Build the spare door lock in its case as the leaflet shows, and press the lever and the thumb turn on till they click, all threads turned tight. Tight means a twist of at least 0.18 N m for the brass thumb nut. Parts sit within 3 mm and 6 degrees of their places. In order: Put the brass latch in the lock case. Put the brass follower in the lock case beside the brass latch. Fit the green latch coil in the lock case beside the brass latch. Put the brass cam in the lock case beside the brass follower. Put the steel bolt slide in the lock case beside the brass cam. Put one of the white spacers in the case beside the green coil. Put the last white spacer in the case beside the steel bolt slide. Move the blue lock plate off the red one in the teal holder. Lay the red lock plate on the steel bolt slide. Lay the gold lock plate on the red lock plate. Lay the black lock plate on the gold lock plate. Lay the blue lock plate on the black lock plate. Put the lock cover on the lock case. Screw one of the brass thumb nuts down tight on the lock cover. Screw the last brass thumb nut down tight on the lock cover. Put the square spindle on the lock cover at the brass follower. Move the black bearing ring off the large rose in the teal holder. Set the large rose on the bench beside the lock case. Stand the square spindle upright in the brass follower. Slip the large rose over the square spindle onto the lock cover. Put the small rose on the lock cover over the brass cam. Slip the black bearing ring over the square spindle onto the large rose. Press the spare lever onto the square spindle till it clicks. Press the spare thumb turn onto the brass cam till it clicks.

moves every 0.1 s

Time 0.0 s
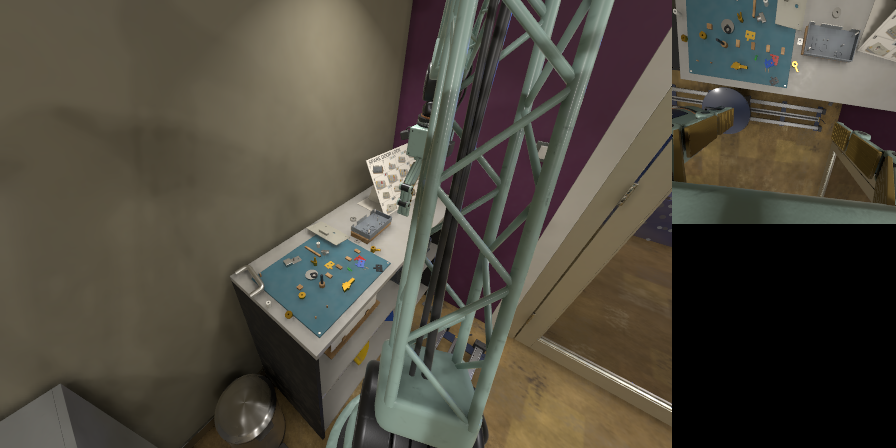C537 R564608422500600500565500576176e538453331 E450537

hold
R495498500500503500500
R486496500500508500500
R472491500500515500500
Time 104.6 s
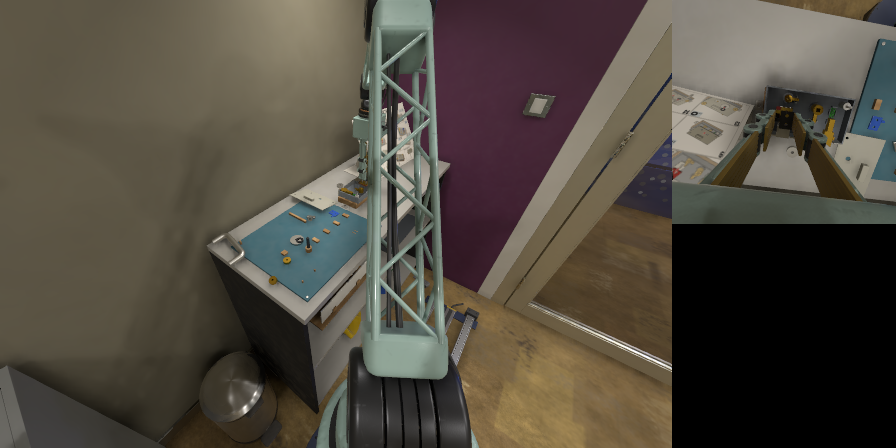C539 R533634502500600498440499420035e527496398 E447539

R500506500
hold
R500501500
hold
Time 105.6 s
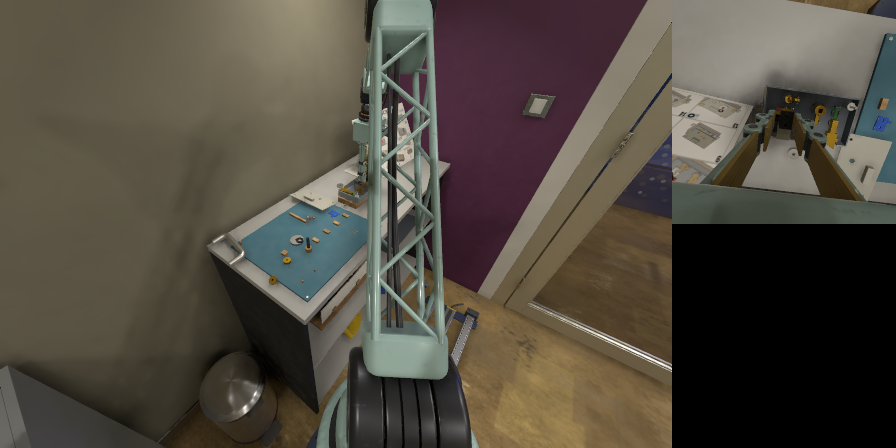C539 R533637502500600500439500421035e527496398 E447539

R500505500
R500505500
R500506500
R500506500
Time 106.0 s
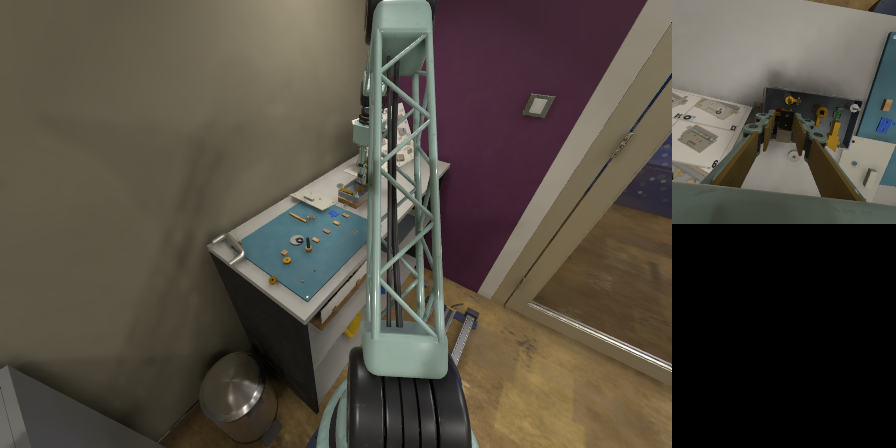C539 R533639502500600500439500421035e527497399 E447539

R500504500
hold
hold
R500500500500500500511
R500499500
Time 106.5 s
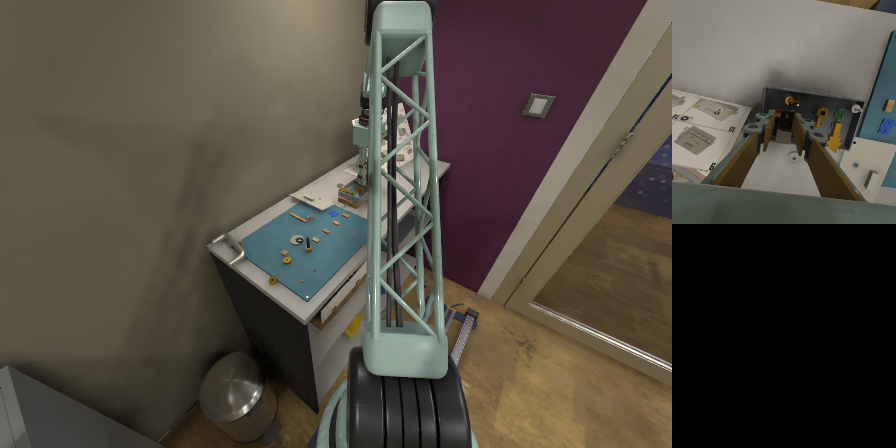C539 R533641502500600500439500421035e527497399 E447539

R500492500
R499483499
R496477494
R492477485500501500500
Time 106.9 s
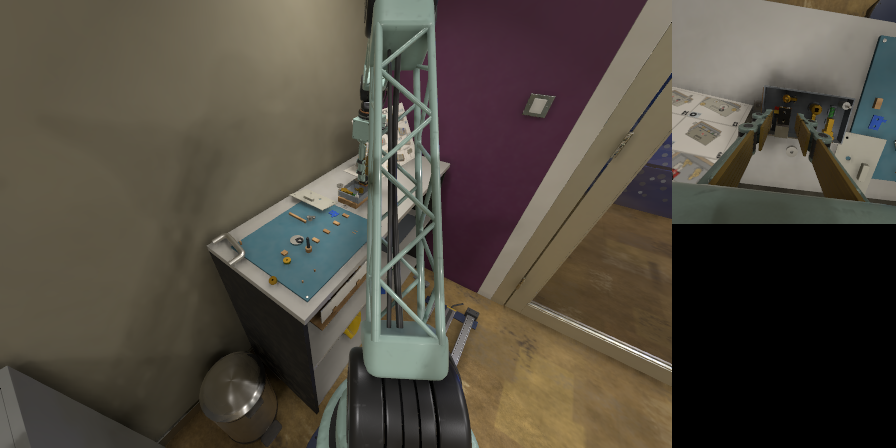C539 R532633500500600501438500421046e526494396 E447539

R483480471500502500500
R475483457499502500500
R471489449499502500500
R470495446499503500500
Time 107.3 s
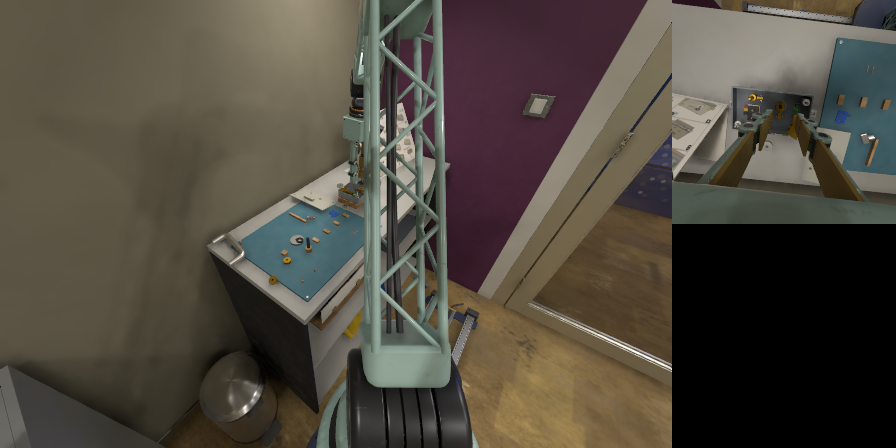C539 R521627481500600502436502423046e521480383 E447539

R468501445498503500500
R468506445498502500500
R469512447498502501500
R472517450497503501500
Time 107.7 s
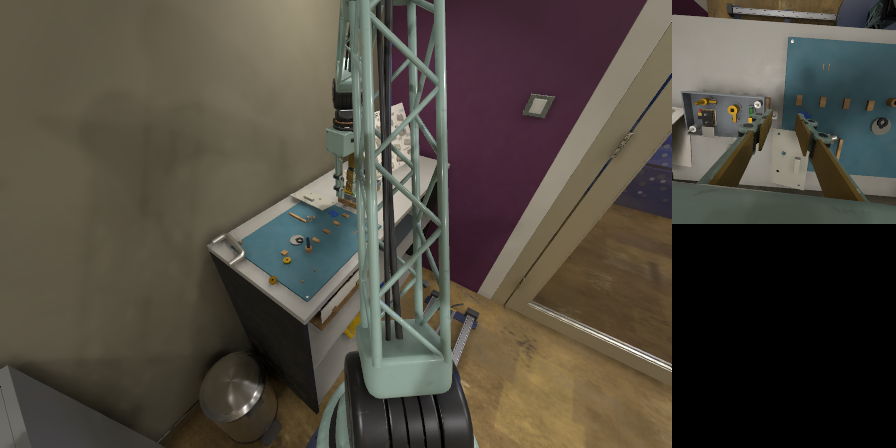C539 R507631458501600503433502426046e514469368 E447539

R478523462
R485526475497501501500
R493523488
R498517496
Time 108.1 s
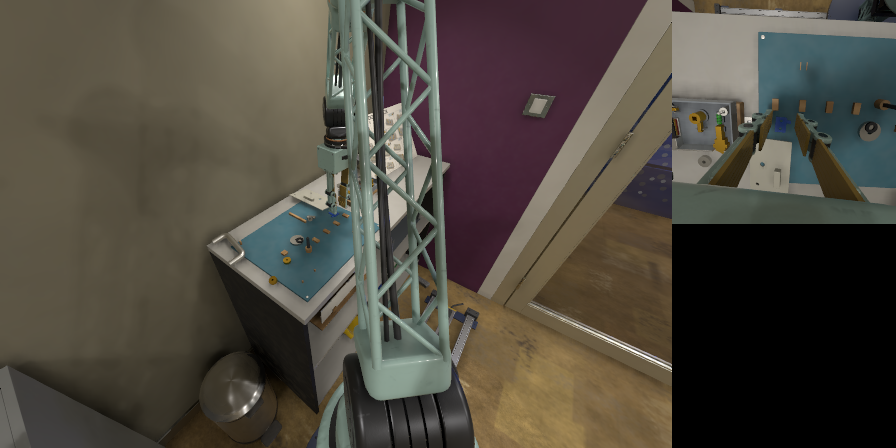C539 R502640448500600501432501427046e510469367 E447539

R500510499
R500506500
hold
hold
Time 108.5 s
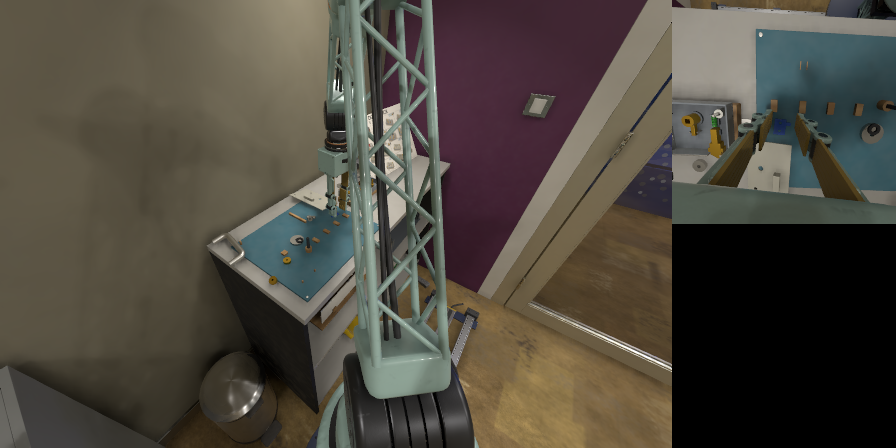C539 R502643448500600500432500427046e510470370 E447539

hold
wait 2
R496502504
R491504509
R489506510500499500500
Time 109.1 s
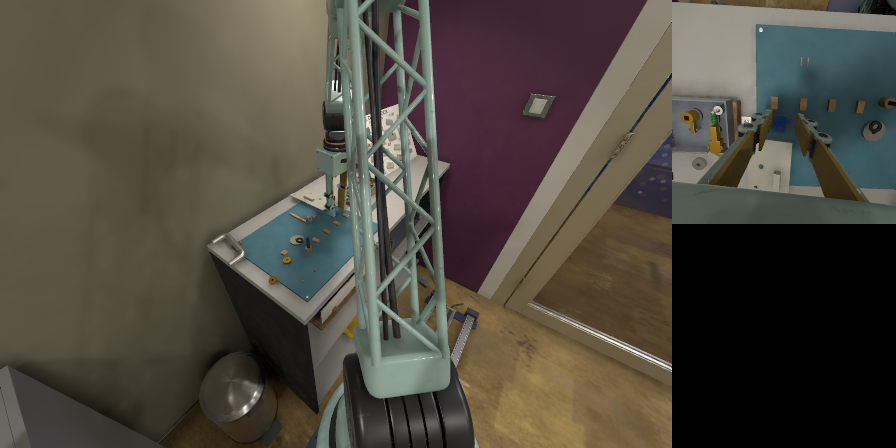C539 R500643450500600500432500427046e509472371 E447539

R491506509
R494508506
R497510502
R499509500
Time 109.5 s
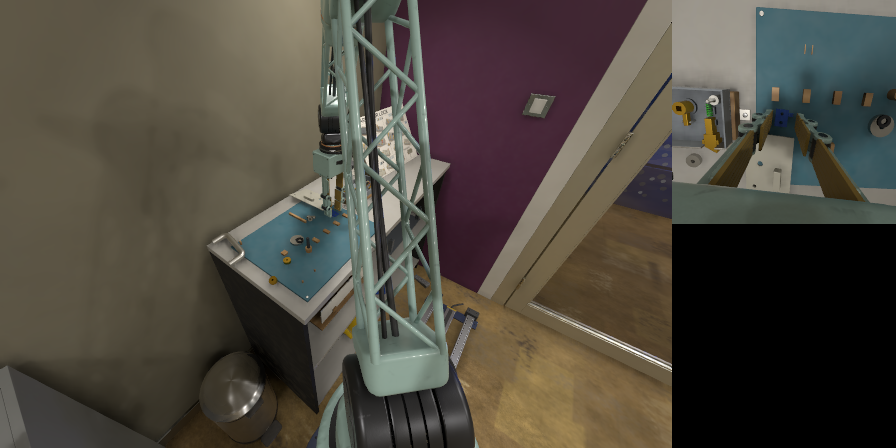C539 R497647453500600499432499426046e507475375 E447539

R500506500
R500504500
R500502500
hold
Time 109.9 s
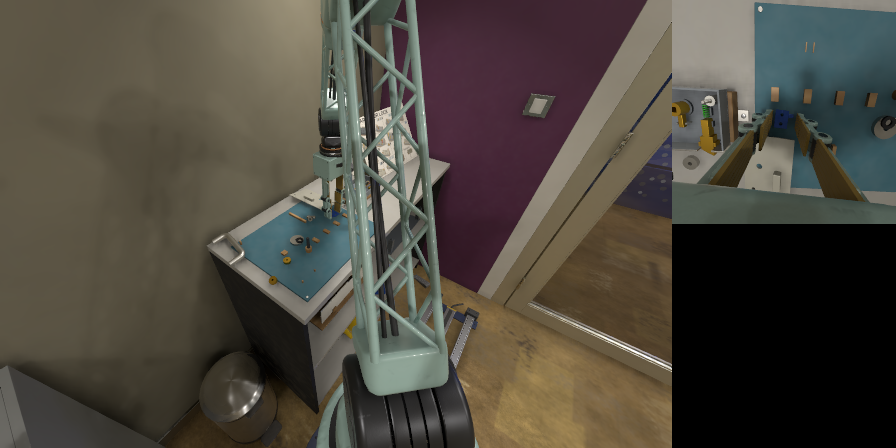C539 R497649453500600500432500427046e507475376 E447539

hold
R500501500500500500486
hold
hold
hold
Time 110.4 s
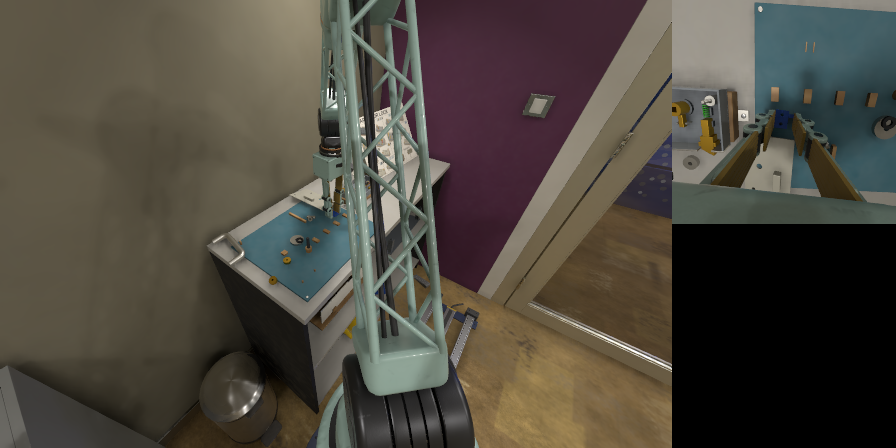C539 R497649453500600500432500427035e507475376 E447539

R500501500500500500494
hold
hold
R500493500500498500500
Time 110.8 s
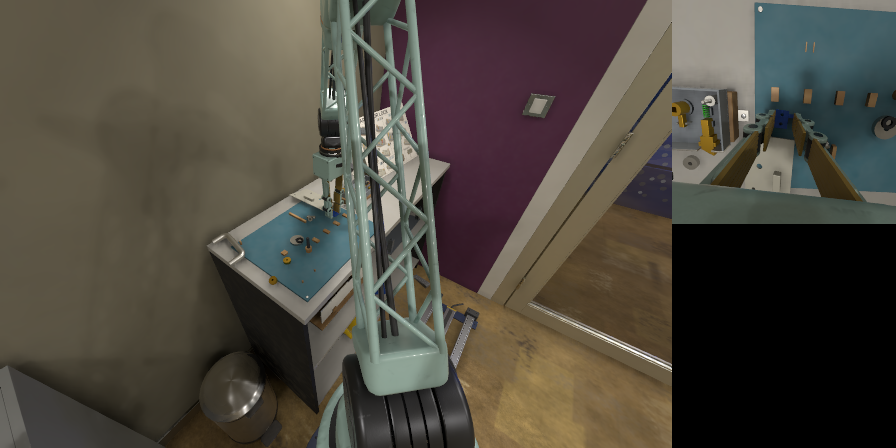C539 R497649453500600500432500426035e507475376 E447539

R500485501500494500500
R502477503500484500500
R505476507500474500500
R509477511499468500500
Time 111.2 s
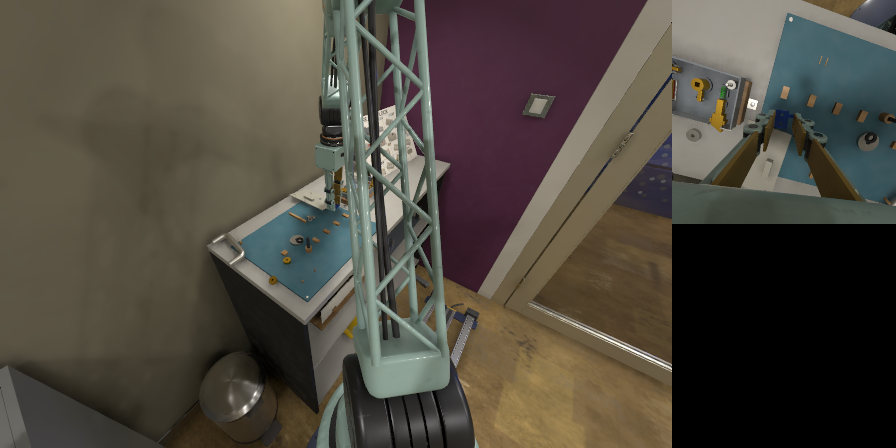C539 R498640454500600500451500413035e508472371 E447539

R511479516499466500500
R513484518500466500500
R514486519500465500500
R514489520501464500500
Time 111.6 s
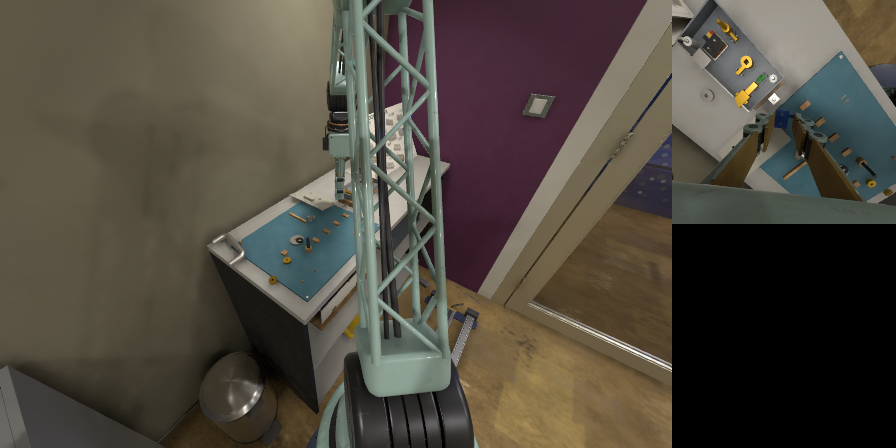C539 R504632463499600499509499400035e511472372 E447539

R514491520501465499500
R515492520501465499500
R515493520501465499500
R515494521501465500500
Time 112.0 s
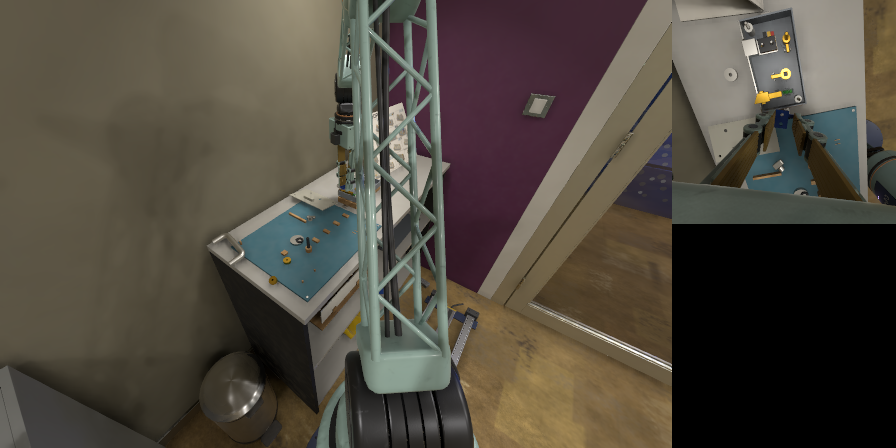C539 R511628471500600500559500419035e514474375 E447539

R515495520501465500500
R515496520501465500500
R515497520501465499500
R515499522501465499500
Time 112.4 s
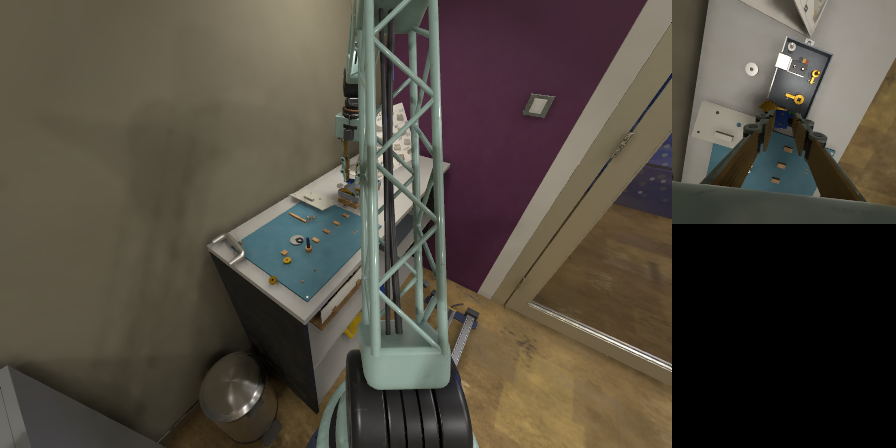C539 R516627479500600500589500455035e518478380 E447539

R515499522501465500500
R515499522501465500500
R515501521501465500500
R516503521501465499500
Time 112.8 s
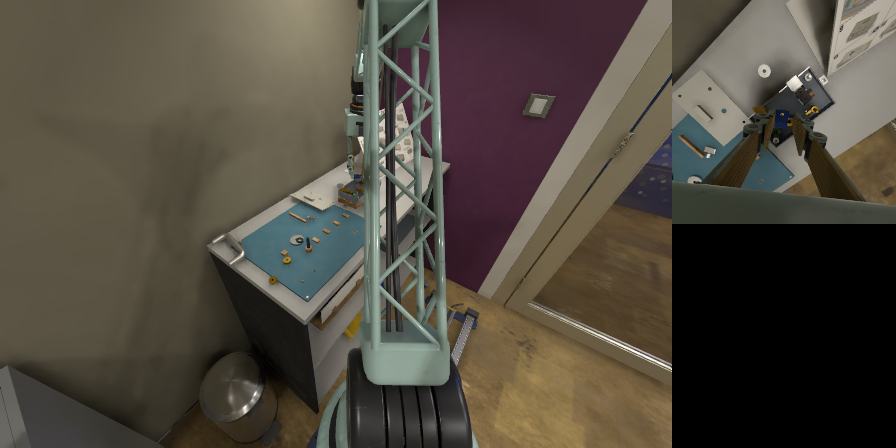C539 R523626489499600499600501507035e522484386 E447539

R517504521501465499500
R516506523501464500500
R515508522501465500500
R513513518501469500500
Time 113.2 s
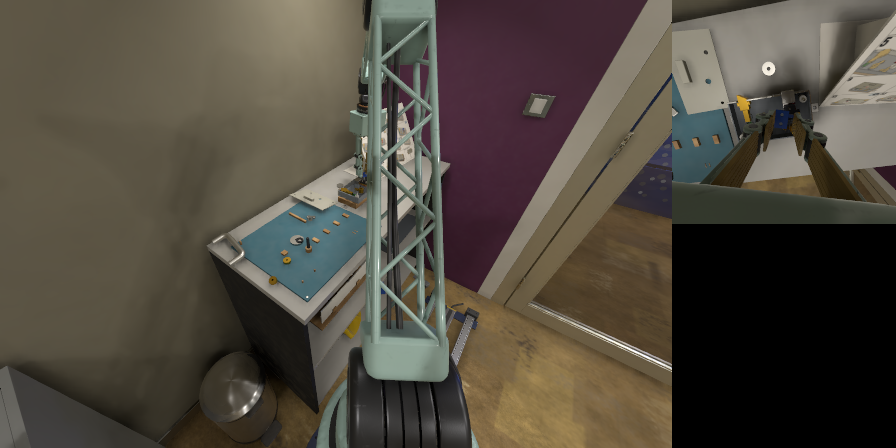C539 R531629499499600499578501562035e525491394 E447539

R510515514502473500500
R505515508502482499500
R502512502501491499500
R500509500
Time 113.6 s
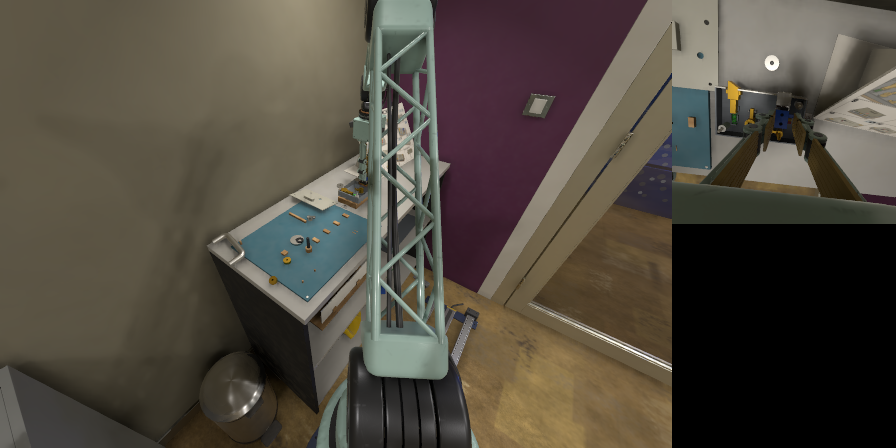C539 R533636502500600499562500579035e527495398 E447539

R500505500
hold
R500500500
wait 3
R500501500
R499503500501500501500
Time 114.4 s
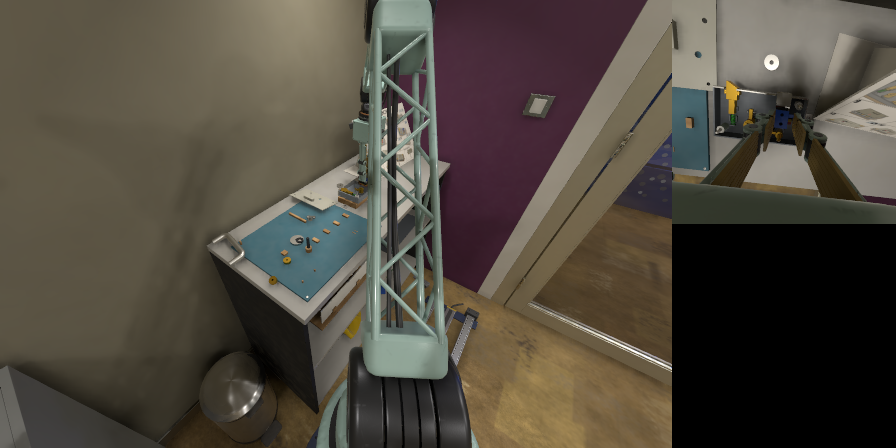C539 R533636502500600500562500579035e527496398 E447539

R499504500
R500505500
R500505500
R500506500
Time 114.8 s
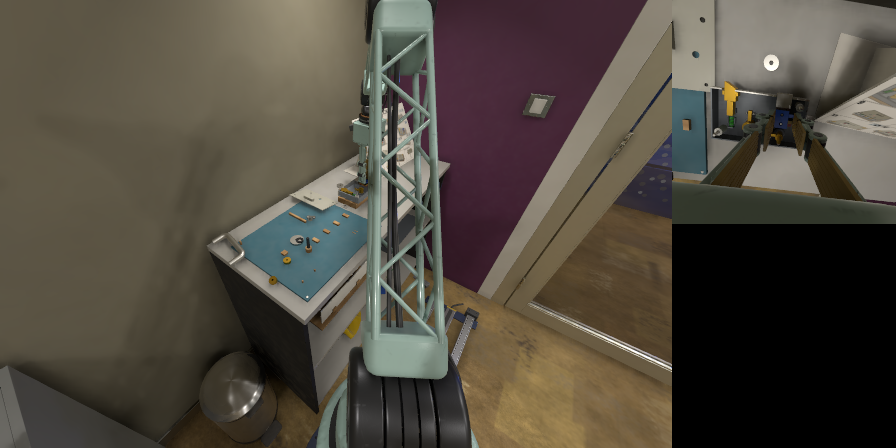C539 R533639502499600500562500579035e527496399 E447539

R500504499
hold
hold
R500500500500500500511
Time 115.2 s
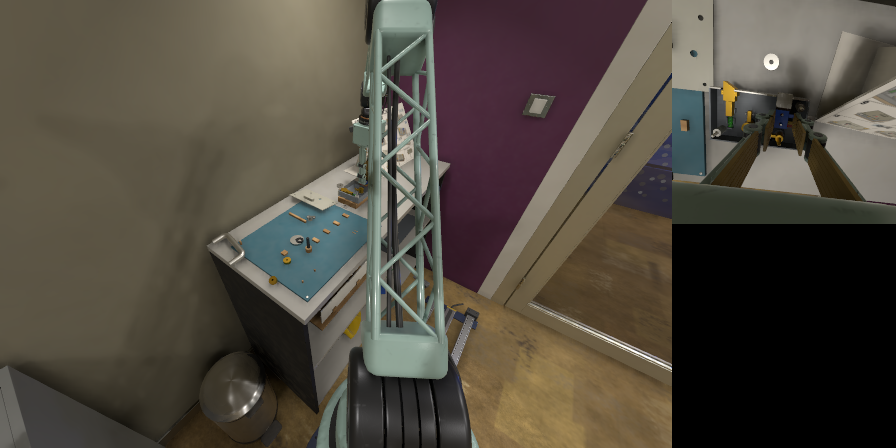C539 R533640502499600501562500579035e527496399 E447539

R500499500
R500492500
R499484500
R491481497499500501500
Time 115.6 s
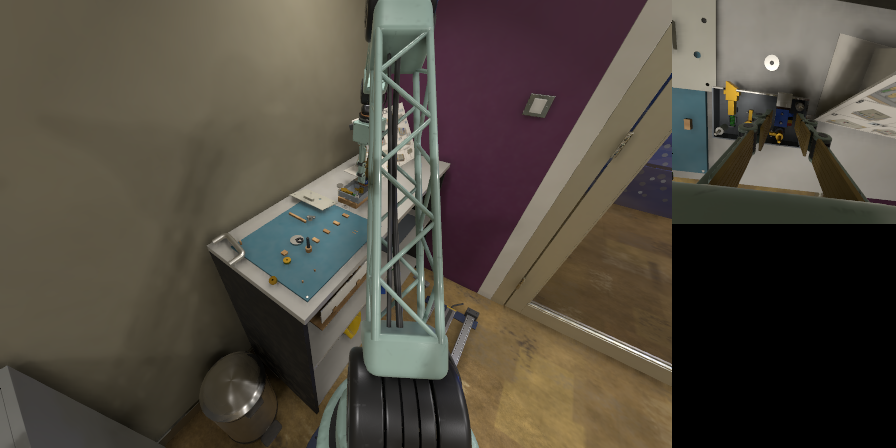C539 R533636502499600501562500579046e527495398 E447539

R481483494498500501500
R465487489497500501500
R450488484496500502500
R441492482496500503500
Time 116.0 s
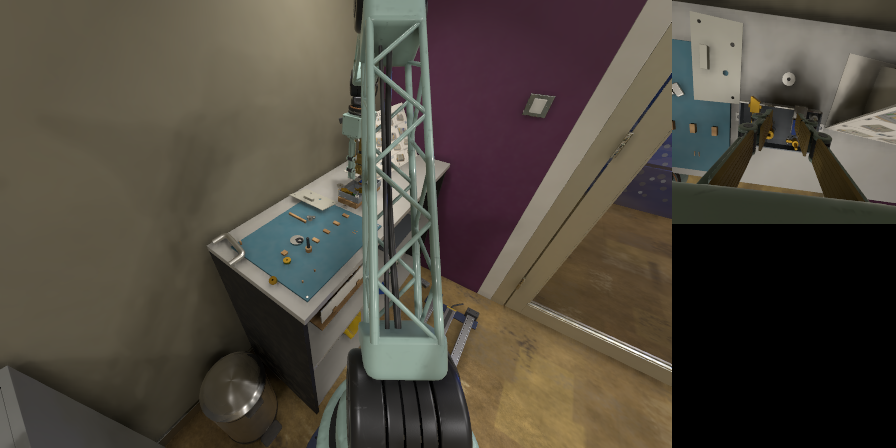C539 R518630497497600497562504578046e520491394 E447539

R439495481495500503500
R439499480494500504500
R439502480494500504500
R439505480495500505500
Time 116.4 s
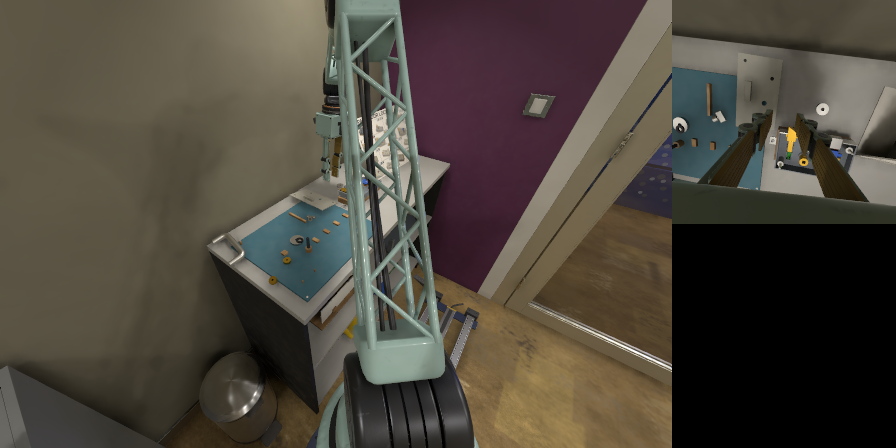C539 R492629489494599491562511578046e507490392 E447539

R440508481495500505500
R451511483496500504500
R464514487496500503500
R480515492
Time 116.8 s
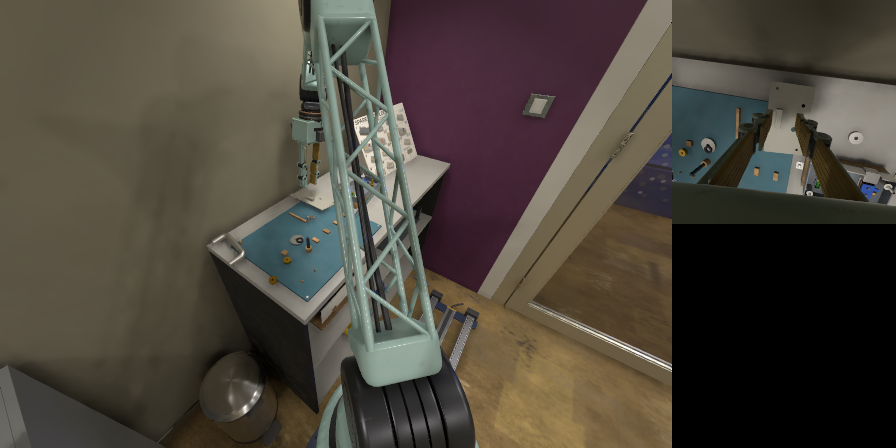C539 R470633482491599486561517577046e497492393 E447539

R492515497
R499509499
R500505500500500502500
hold
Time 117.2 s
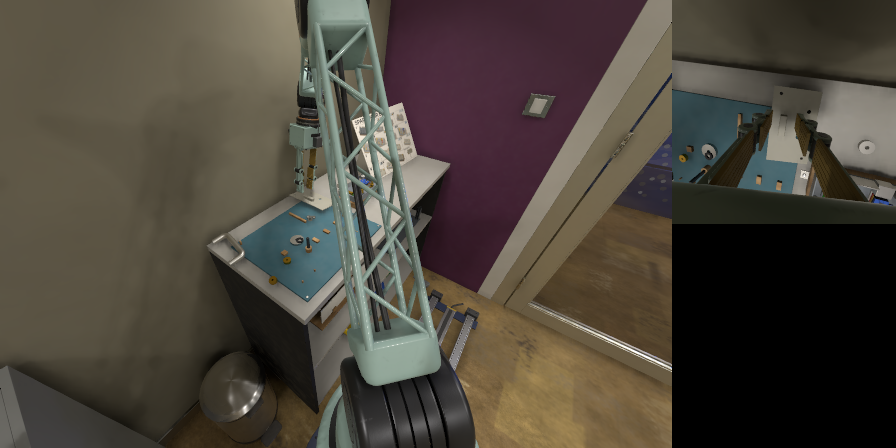C539 R468637481489598485561519577046e497494394 E447539

hold
hold
hold
hold
R505503495500500500480
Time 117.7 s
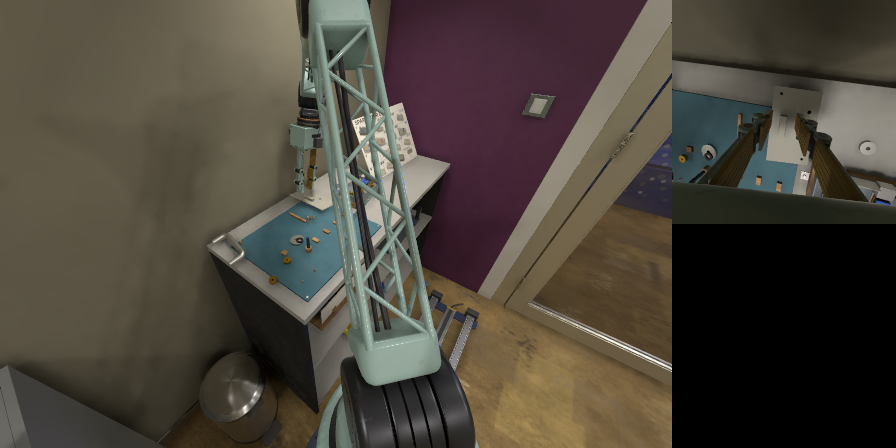C539 R468637481488598485561519577046e497494394 E447539

R511505490
R513506489
R510507491
R506511493
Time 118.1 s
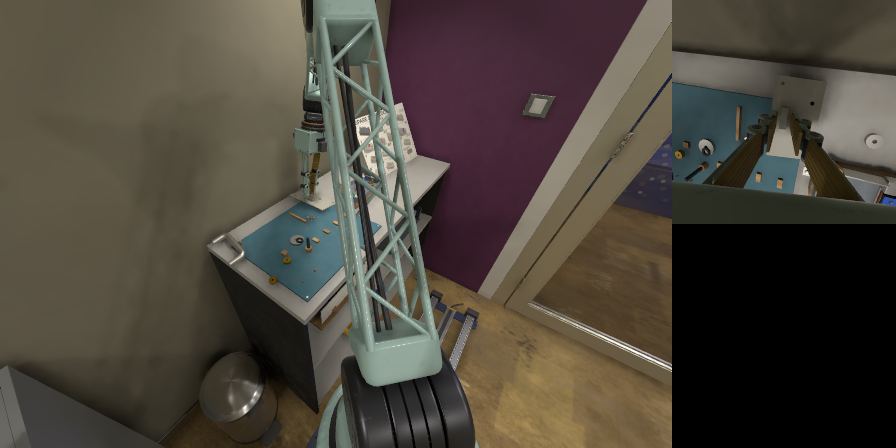C539 R472640477488598485561519577026e499491393 E447539

R502514495
R499512498
R499508499
R500504499
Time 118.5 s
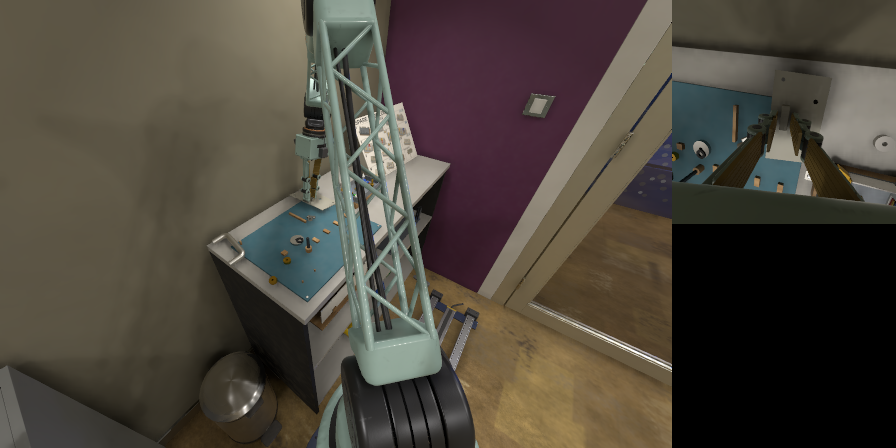C539 R473645475488598485561519577026e499493394 E447539

R500503499
hold
hold
R500500500500500500483
hold
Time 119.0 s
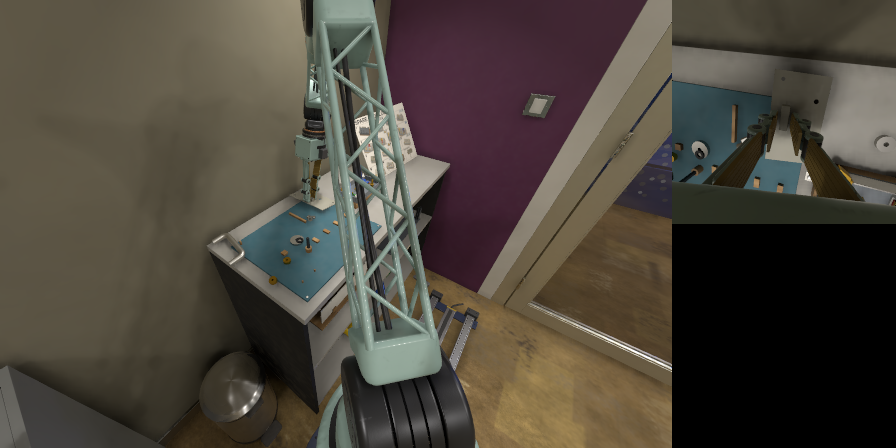C539 R473646475488598485561519577026e499493394 E447539

hold
hold
hold
hold
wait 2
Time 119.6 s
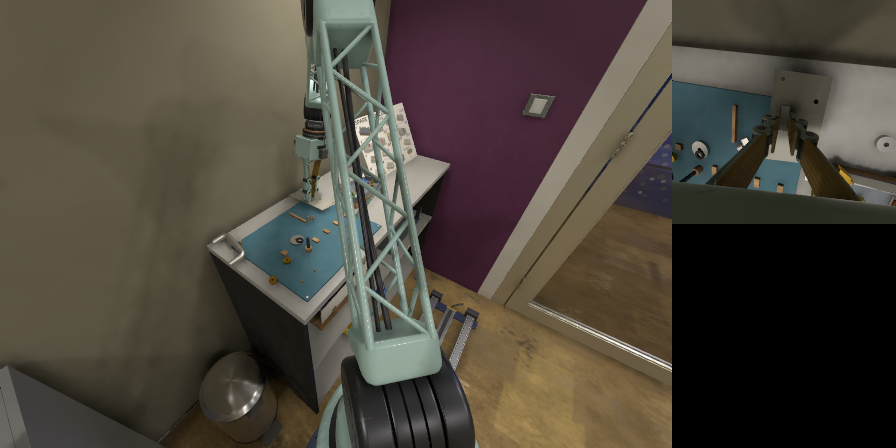C539 R473646475488598485561519577015e499493394 E447539

R500492500500501500500
R501483501500504500500
R506471503501513499500
R513466505502522498500
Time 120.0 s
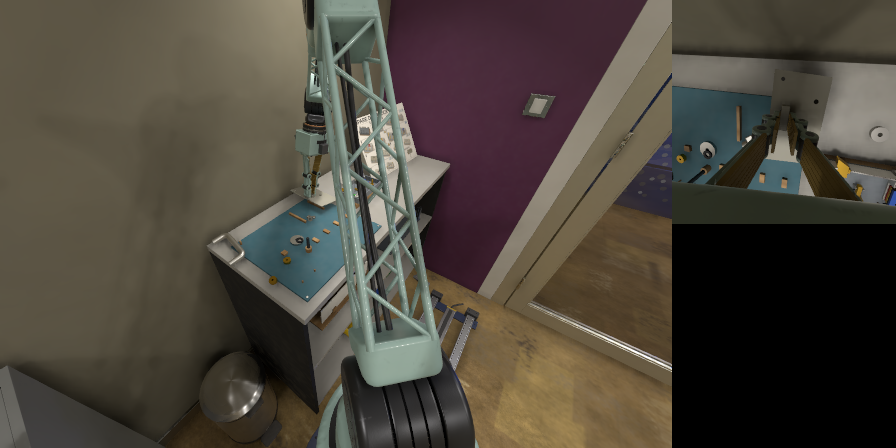C539 R474639476488598487568518571015e500489391 E447539

R522465508502527497500
R529470512502529497500
R534478515502530497500
R535483515501530496500
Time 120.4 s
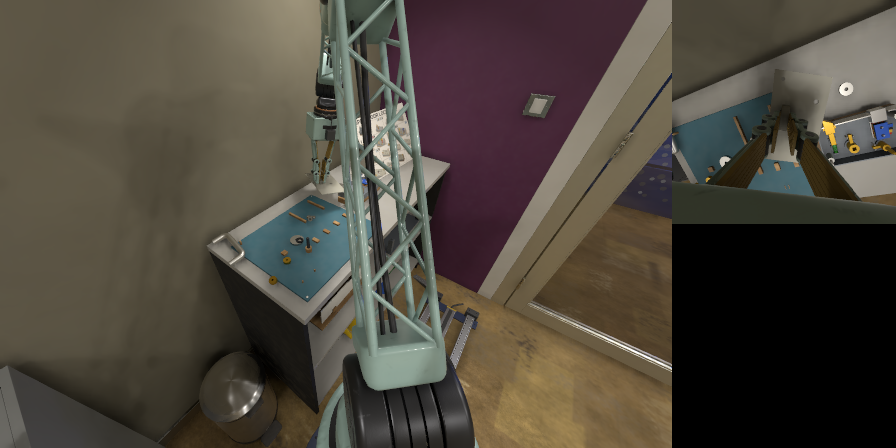C539 R484627479487599494590514541015e507482384 E447539

R536486515501530495500
R537489515501530495500
R538493516501530495500
R539497516500529495500
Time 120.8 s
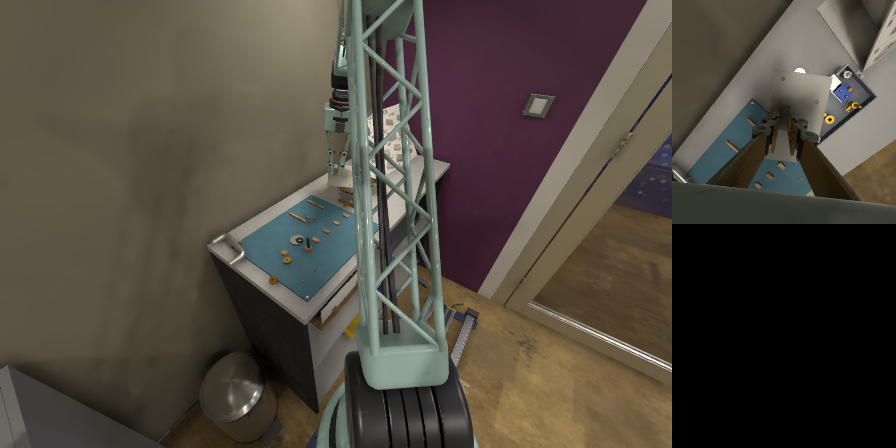C539 R502621487492600500599508490015e514480383 E447539

R540501517499530495500
R539505516499529495500
R533511514499526496500
R526517510500521496500
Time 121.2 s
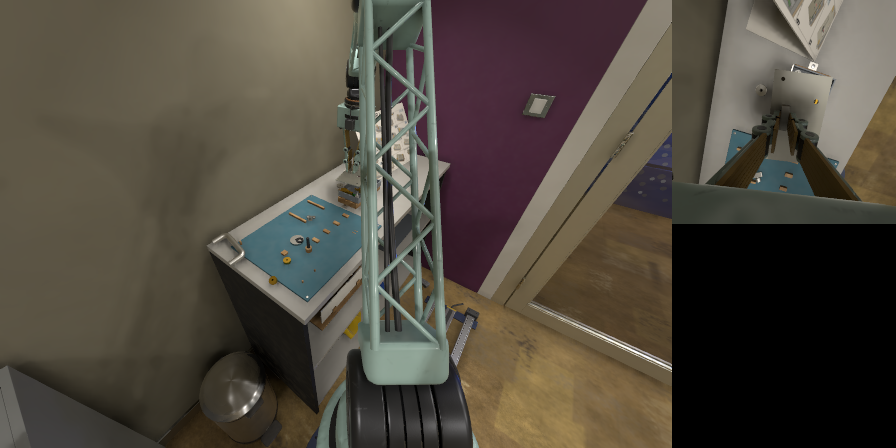C539 R519623493497600500586502449015e520485388 E447539

R514518506500513497500
R504514502500506498500
R500509500
R499505500
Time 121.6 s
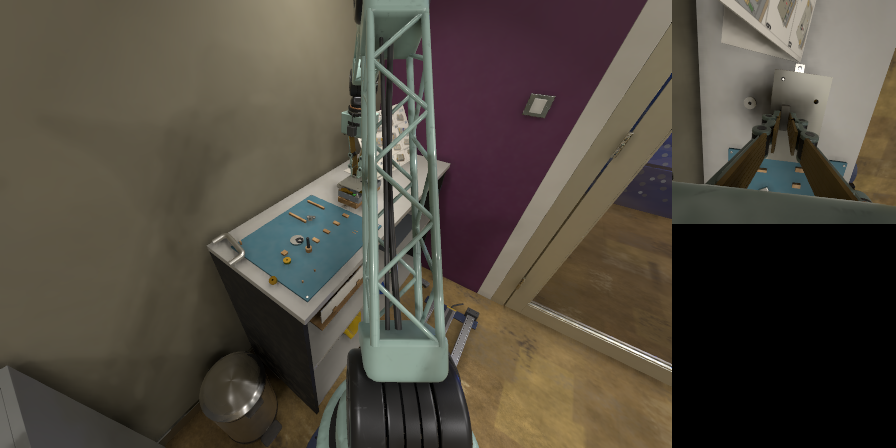C539 R522630495500600500579500438015e521488392 E447539

hold
hold
hold
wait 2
R501501499
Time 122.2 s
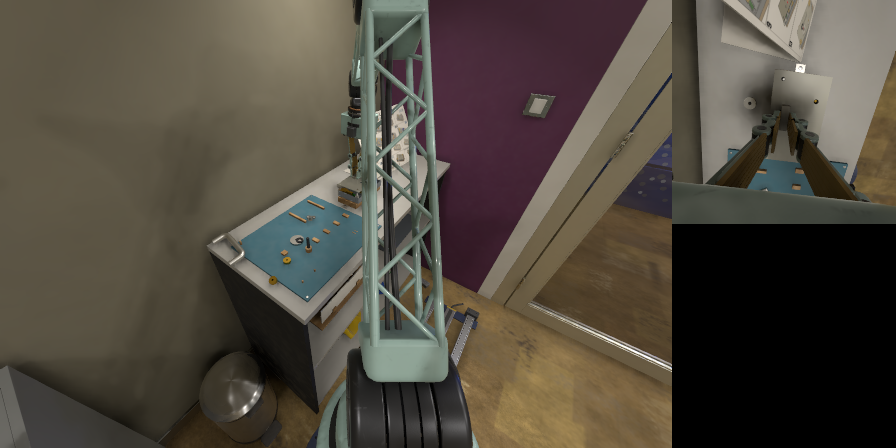C539 R522630495500600500579500439015e521489392 E447539

R501502499500501500500
R500504500
R500504500
R500505500
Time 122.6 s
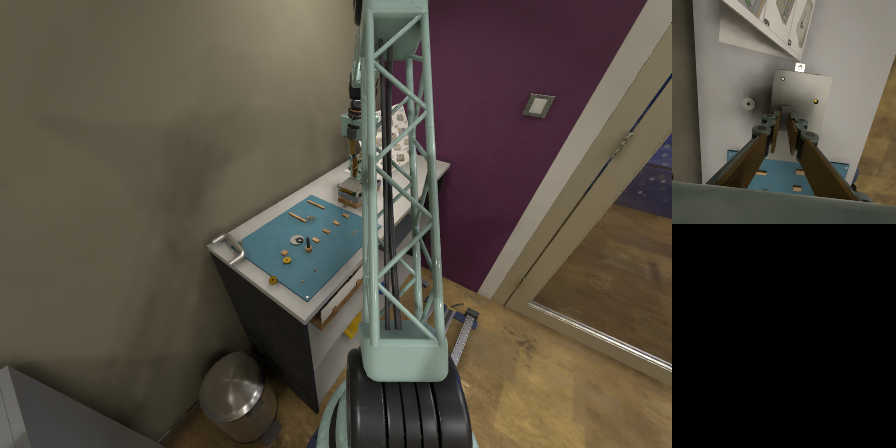C539 R522632495500600500578500438015e521489392 E447539

R500505500
R500505500
R500505500
R500505500
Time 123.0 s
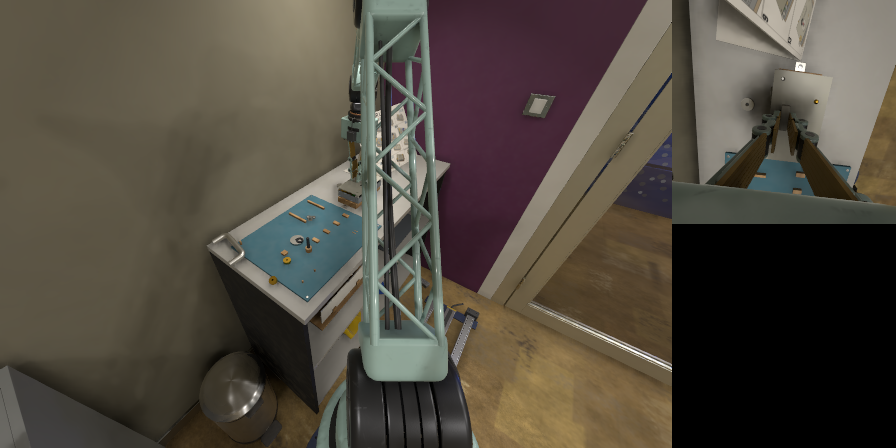C539 R522634495500600500578500438015e521490393 E447539

R500506500
R500505500
R500505500
hold
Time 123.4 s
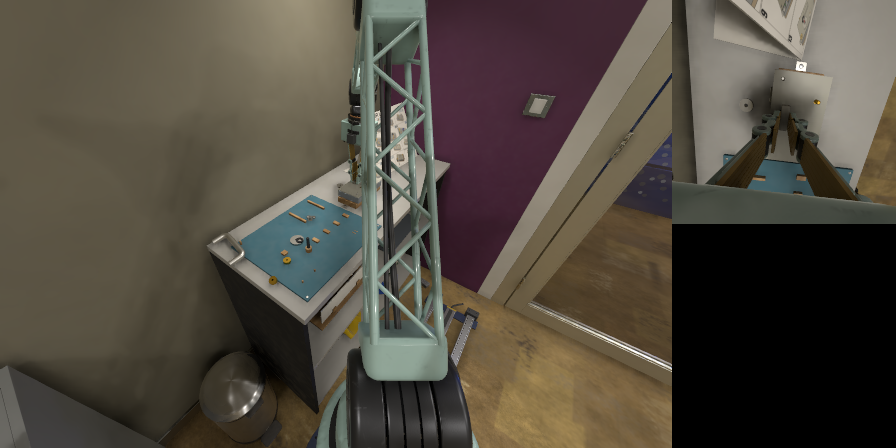C539 R522637495500600500578500438015e521491394 E447539

R500501500
hold
hold
R500500500500500500525
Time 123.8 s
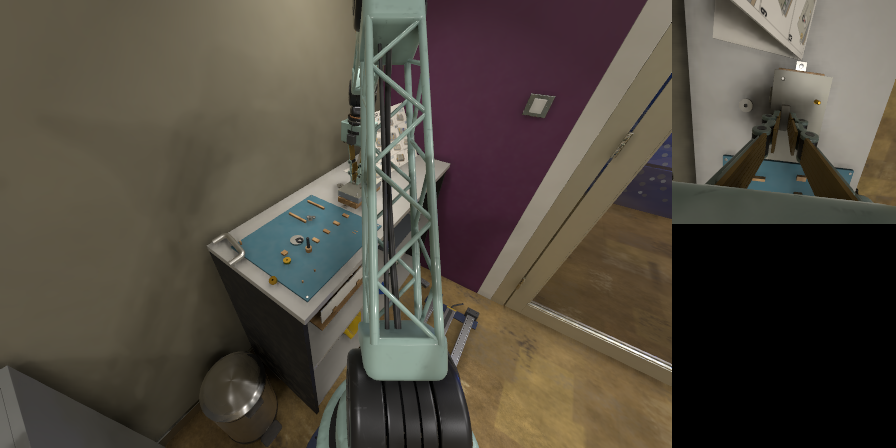C539 R522637495500600500578500438015e521491394 E447539

R500499500
R500493500
R499486498
R493482488500498500500
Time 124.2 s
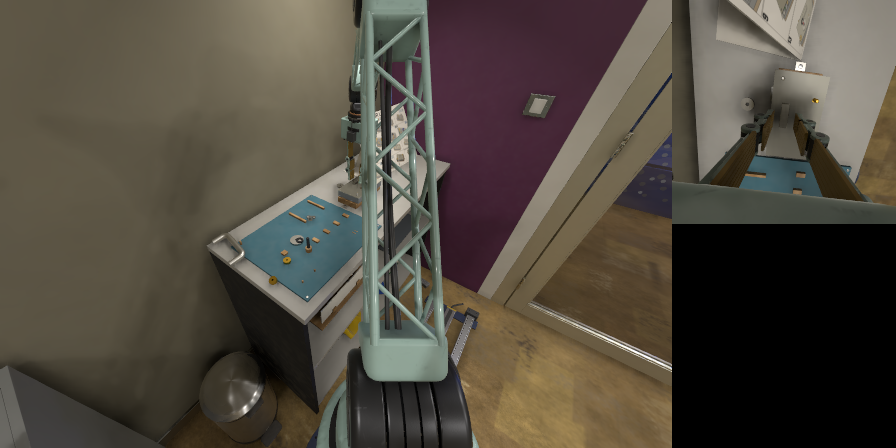C539 R522633494500600500579500438040e521490393 E447539

R486482477500496500500
R478483463500495500500
R473486452499494500500
R469489446499493500500
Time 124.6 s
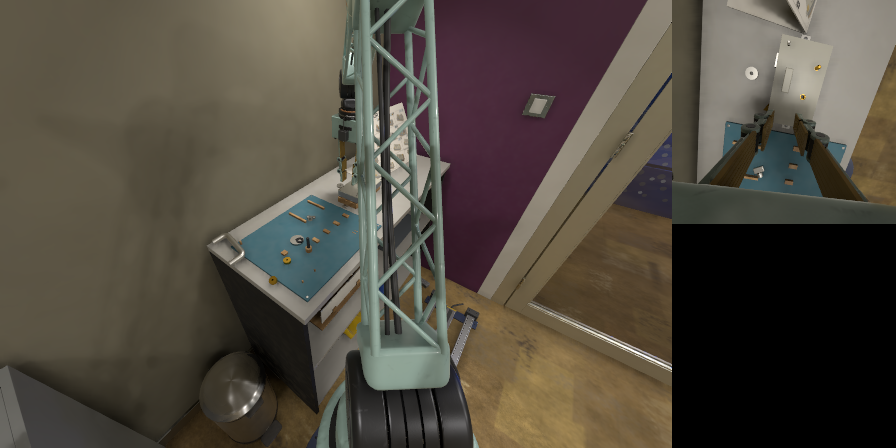C539 R512627477500600501583501445040e516478380 E447539

R468493445499493500500
R468495444498493500500
R468497445498492500500
R468498445498492501500
